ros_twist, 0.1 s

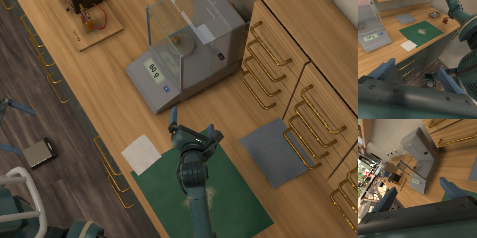R 462 -419 1206, 88 20 -44, -3 -88 -47, 110. L 342 48 1147, 5 -81 -59, -99 2 -12, 110. Camera -175 -531 2667, 39 9 -91, 23 -97 0

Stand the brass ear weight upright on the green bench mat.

right_twist: {linear: {x: 0.082, y: -0.038, z: 0.004}, angular: {x: 0.71, y: -0.02, z: -0.06}}
right_gripper: {position: 0.110}
left_twist: {linear: {x: 0.000, y: 0.000, z: 0.000}, angular: {x: 0.00, y: 0.00, z: 0.00}}
left_gripper: {position: 0.110}
